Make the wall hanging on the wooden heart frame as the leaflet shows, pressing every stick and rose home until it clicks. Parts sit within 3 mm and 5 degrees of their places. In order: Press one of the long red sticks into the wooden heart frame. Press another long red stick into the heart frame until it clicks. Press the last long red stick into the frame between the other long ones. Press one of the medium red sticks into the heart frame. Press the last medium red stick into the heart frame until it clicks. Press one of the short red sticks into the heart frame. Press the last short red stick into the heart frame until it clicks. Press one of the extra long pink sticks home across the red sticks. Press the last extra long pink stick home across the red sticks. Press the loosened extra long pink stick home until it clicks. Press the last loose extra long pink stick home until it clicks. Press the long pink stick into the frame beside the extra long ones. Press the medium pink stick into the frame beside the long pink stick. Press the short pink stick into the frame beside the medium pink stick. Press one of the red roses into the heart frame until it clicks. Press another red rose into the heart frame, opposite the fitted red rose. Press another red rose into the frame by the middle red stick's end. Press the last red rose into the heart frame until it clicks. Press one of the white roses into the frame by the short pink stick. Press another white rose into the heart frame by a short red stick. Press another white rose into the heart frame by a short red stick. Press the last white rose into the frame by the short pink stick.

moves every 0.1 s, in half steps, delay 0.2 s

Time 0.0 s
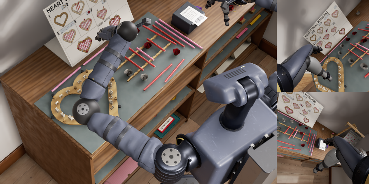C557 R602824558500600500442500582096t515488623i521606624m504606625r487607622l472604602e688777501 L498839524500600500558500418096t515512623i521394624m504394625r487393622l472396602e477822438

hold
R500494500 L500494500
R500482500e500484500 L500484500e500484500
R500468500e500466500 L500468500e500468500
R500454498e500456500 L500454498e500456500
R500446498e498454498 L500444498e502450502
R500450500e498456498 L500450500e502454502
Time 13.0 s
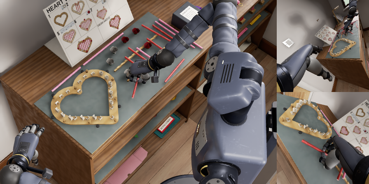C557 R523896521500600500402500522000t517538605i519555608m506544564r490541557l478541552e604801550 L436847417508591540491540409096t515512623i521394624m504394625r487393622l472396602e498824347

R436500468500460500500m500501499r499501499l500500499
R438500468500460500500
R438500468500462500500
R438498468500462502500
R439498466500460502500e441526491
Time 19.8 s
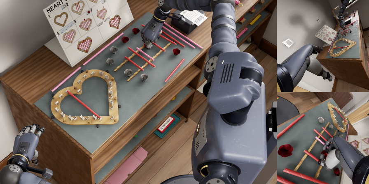C557 R546897581502599514441513420007t518531606i518563608m506543574r490540566l479539559e602803551 L436847417508591540491540409096t515512623i521394624m504394625r487393622l472396602e498824347

R546504552
R530506531
R512510512
R504510503
R498508498
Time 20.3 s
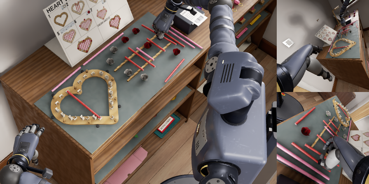C557 R557899594503599516442515420007t518531606i518563608m506543574r490540566l479539559e600807551 L436847417508591540491540409096t515512623i521394624m504394625r487393622l472396602e498824347

hold
hold
hold
R500512500
R500526498
R500532498
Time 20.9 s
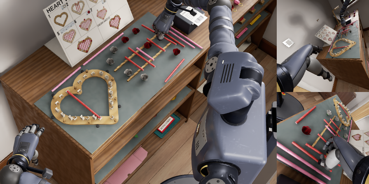C557 R557901594503599516442515420007t518531606i518563608m506543574r490540566l479539559e599808551 L436847417508591540491540409096t515512623i521394624m504394625r487393622l472396602e498824347

R500526500
R500514500
hold
hold
Rt500504500i500496500
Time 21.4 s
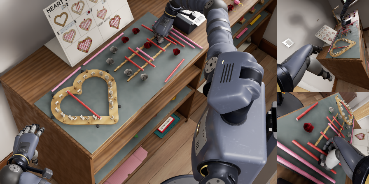C557 R557906593503599516442515420007t518531606i518563608m506543574r490540566l479539559e597812550 L436847417508591540491540409096t515512623i521394624m504394625r487393622l472396602e498824347

R500500500t500505500i500495500
Ri500495500
Ri501495500
Ri501495500
Rt500496500i500497500
Rt501505496i501493495m500500499r500500499l500500499
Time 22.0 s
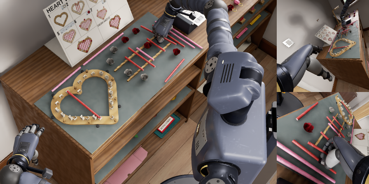C557 R557906593503599516442515420000t518536606i519558608m506543574r490540566l479539559e597812550 L436847417508591540491540409096t515512623i521394624m504394625r487393622l472396602e498824347

Rt502515491i503486490m500500497r500500497l500500497
R500498500t503522486i504482486
R500484500t503520488i504483488m500500497r500500497
R496468497t502521488i504481487m500500497r500500497l501501498
R486456484t502520489m500500497l501501498
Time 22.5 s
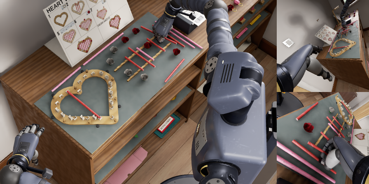C557 R557906593503599516442515420000t518537604i519554606m506543572r490540563l478539557e598811550 L436847417508591540491540409096t515512623i521394624m504394625r487393622l472396602e498824347

R475452466500502500500t503519489m500500497r500500497l501501498
R458464443498502500500t503518489i504483488m500500497l500500498
R443482426496502499500t503519488i504482487m500500497r500501497l500500498
R434494419496504499500i504481486m500500497l500500498
R432498418t504520486m500500497r500501498l500501498
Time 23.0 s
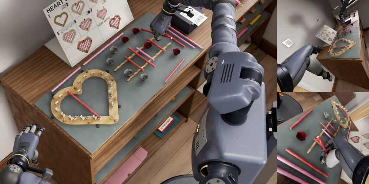C557 R550896584503599516441515421000t517542604i520550606m506544567r490540559l479540554e603801550 L436847417508591540491540409096t515512623i521394624m504394625r487393622l472396602e498824347

R436500419496502501500i505481484m500501498r500501498
R460500447t504521485l500501499
Rm500501499r499501499
R500500500500502500500r499501499
hold
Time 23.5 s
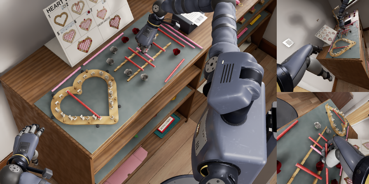C557 R535896567504599513439513421000t517542605i519550607m507544563r490542556l478542551e603801550 L436847417508591540491540409096t515512623i521394624m504394625r487393622l472396602e498824347

R500500500
Rr500501500
hold
hold
hold
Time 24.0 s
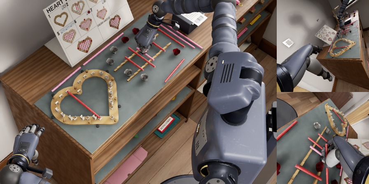C557 R535896567504599513439513422000t517542605i519550607m507545563r490543556l478542551e603801550 L436847417508591540491540409096t515512623i521394624m504394625r487393622l472396602e498824347

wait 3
R500494502
R501488504
R505484507
R511484506
R523488508
R533492509498498500500
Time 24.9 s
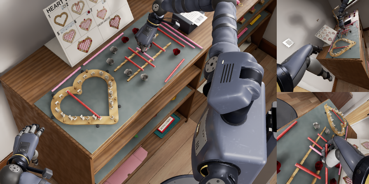C557 R536893568504599513439513422000t517542605i519550607m507545563r490543556l478542551e604799550 L436847417508591540491540409096t515512623i521394624m504394625r487393622l472396602e498824347

R543496513
R550500516500498502500
R553502523500496502500
R554502527t504520485
R552504530500498502500t503516488i504485487m500501498r500501498l500501498
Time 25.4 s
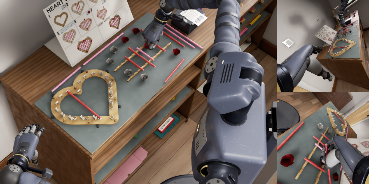C557 R547892571503599513440512421000t517542605i519550607m507545563r490543556l478542551e608794549 L436847417508591540491540409096t515512623i521394624m504394625r487393622l472396602e498824347

R548510532499498504500t502511492i503489491m500501497
R543514533501496506500t501506495i502493495r500501498
R538518530503496509500t501501498i501498498m500501498r500501498l500501498
R529520523502498511500t501497500i501502500m500501500r500501499l500500499
R520520515503498509500t501498500m500499503r500499502l501499502
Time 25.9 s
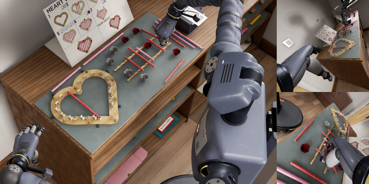C557 R559894580498599513442510419000t517541605i519550607m507546560r490544554l478543549e609794549 L436847417508591540491540409096t515512623i521394624m504394625r487393622l472396602e498824347

R516520513503498509500m500498505r500498504l501498504
R513518510502500511500t501504497i501496497m500498506r500498505l501498505
R509520506502500511500t502513492i502488491
R508520501503500509500t504520486i504482485m500500501r500500501l501500501
R502516498503498509500t503515490i503486490m500500497r500501497l500501498
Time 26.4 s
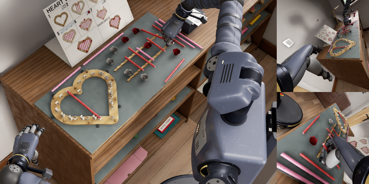C557 R564900584489598515442506419000t518540604i521551606m507544565r490542558l478541553e611799549 L436847417508591540491540409096t515512623i521394624m504394625r487393622l472396602e498824347

R500512498t502511493i503490493r500501497
R502508498501500504500t501506496i502495496m500500497
R502504498t501501499i501499499m500501497r500501498l500501498
Rt500497501i500502501r499501498
Ri498503502m500500501r499500500l501500500
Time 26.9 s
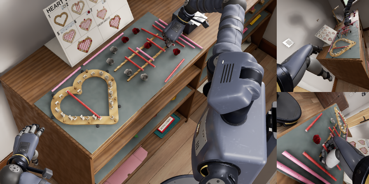C557 R564903583483597517442504418000t517541604i522550606m507544562r490543556l478542551e614803548 L436847417508591540491540409096t515512623i521394624m504394625r487393622l472396602e498824347

Rt500498501m500499504r500499503l501499502
Rt501505498i501496498m500499506r500498504l501498504
Rt502514492i502487491
R500500500t504521486i504481484m500500501r500500501l500500501
Rt503518488i503483487m500501498r500501498l500501498
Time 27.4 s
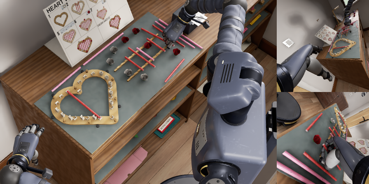C557 R564903583483597517442504418000t518540604i521551607m507544565r490542558l478541553e614803548 L436847417508591540491540409096t515512623i521394624m504394625r487393622l472396602e498824347

Rt503514491i504487491m500500497
Rt503509494i503491494m500500497r500501497l500501498
Rt502505497i502496497m500501497l500501498
Rt501500500i501500500m500501497r500501498
Rt501498501i501502501m500501499
